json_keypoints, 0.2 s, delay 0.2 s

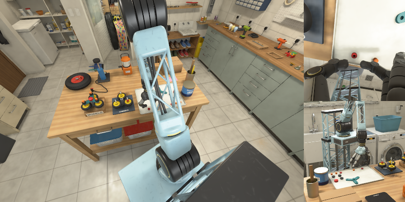R 523 -163 940, 0 0 -100, -17 -99 0, 30, tips 0 -28 158, 30 119 162, 0 25 160, -30 124 157. Camera 4 159 1711, 54 -36 -76, -56 -83 0
{"arm": {"points": [522.9, -163.2, 1059.9, 527.3, -138.3, 940.0, 518.8, -187.4, 939.8], "thumb": [0.0, -27.7, 158.1], "index": [30.3, 119.3, 161.8], "middle": [0.0, 25.4, 160.1], "ring": [-30.3, 124.5, 156.7]}}

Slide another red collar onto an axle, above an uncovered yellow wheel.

{"arm": {"points": [522.4, -162.9, 1052.1, 526.7, -138.5, 932.0, 518.0, -187.8, 932.1], "thumb": [0.0, -27.5, 158.1], "index": [30.3, 122.3, 158.8], "middle": [0.0, 25.5, 160.0]}}
